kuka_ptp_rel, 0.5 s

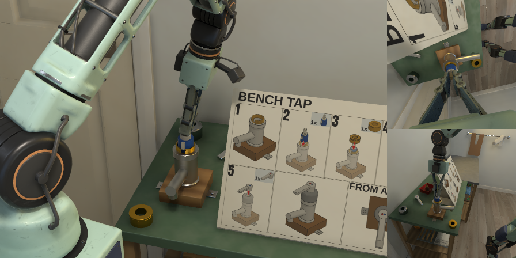R joints 25 44 25 94 -7 48 -98, 551 -3 185, -3 21 -98, -99 -13 0, 9. Torso joints 441. Base. Camera -501 -497 918, 77 35 -54, 40 -91 -2

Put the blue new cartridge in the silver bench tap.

PTP_REL {A1 -0.36, A2 1.58, A3 -0.43, A4 -0.22, A5 -0.46, A6 -1.24, A7 0.04}
GRIP(0.0)
